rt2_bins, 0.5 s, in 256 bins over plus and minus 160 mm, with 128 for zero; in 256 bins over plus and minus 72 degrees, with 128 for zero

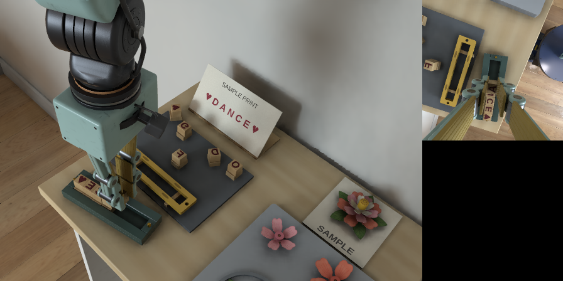R 586 269 81, 0 0 -100, -98 -21 0, 19. Camera 343 -109 727, 51 41 -76, 68 -73 7

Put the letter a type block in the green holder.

0 128 128 119 128 128 128 241
